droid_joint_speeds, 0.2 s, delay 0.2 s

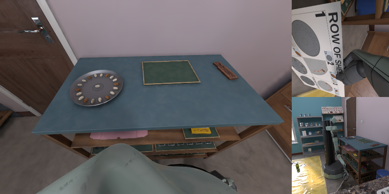R joints 21 8 61 -36 -34 -39, 527 -298 258, -9 -82 -56, 87 21 -44, 0, tips 20 49 148, 28 64 151, 6 66 149, -16 59 146. Torso joints 295. Base. Camera 75 63 1272, 37 53 -76, 82 -58 0

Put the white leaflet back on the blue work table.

[0.00, -0.12, 0.56, 0.28, -0.37, -0.37, 1.00, 0.000, 0.000, 0.000, 0.000, 0.000, 0.000, 0.000, 0.000, 0.000, 0.000, 0.000, 0.000, 0.000, 0.000, 0.000, 0.00]
